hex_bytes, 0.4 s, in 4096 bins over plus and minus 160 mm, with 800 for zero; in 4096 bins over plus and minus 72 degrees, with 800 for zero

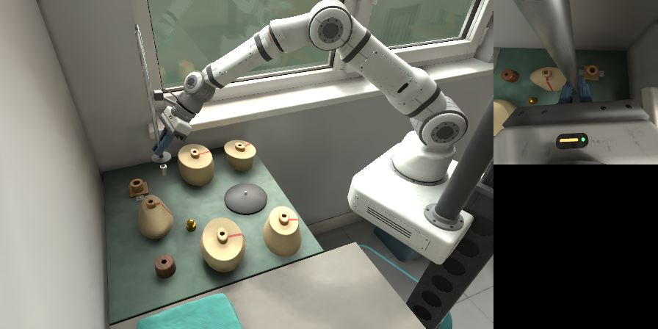R -260 542 768, -58 75 -31, -48 -1 88, 11. Base. Camera 721, 0 61 79, 100 0 0

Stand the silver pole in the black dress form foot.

4DC5305DF9388036A4FF2800800800
